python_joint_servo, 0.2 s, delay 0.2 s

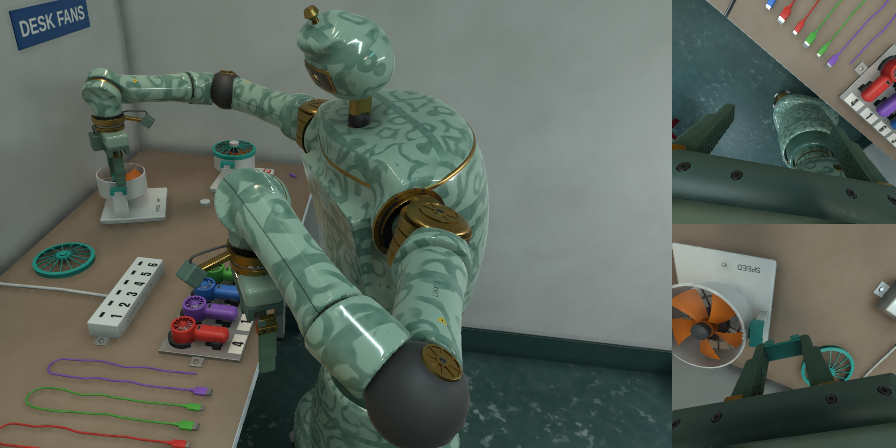R joints 108 65 -86 86 -129 118 -34, 555 -437 149, 1 0 -100, -26 96 0, 38. L joints 115 62 -78 138 -115 125 -146, 369 235 205, 0 0 -100, 0 -100 0, 110. Torso joints 190. Base. Camera 478 758 707, -33 -79 -51, -94 35 7
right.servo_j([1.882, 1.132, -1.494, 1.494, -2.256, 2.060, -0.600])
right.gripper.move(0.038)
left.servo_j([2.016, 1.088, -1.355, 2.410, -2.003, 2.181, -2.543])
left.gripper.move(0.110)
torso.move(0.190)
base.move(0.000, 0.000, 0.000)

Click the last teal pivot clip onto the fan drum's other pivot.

right.servo_j([1.990, 1.183, -1.616, 1.251, -2.232, 2.047, -1.487])
right.gripper.move(0.029)
